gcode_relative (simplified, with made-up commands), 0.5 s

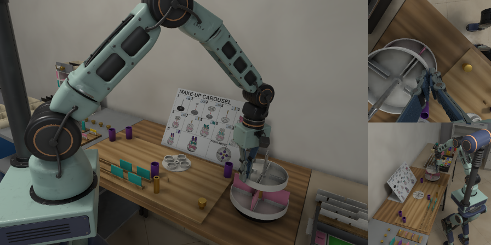R 553 57 150, 1 0 -100, -98 -17 -1, 3. Base. Camera 159 -562 639, 25 88 -40, 97 -26 5

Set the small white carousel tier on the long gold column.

G91 G1 X0.3 Y-0.5 Z-1.0 A-0.4 B0.2 C-0.2 S42.0
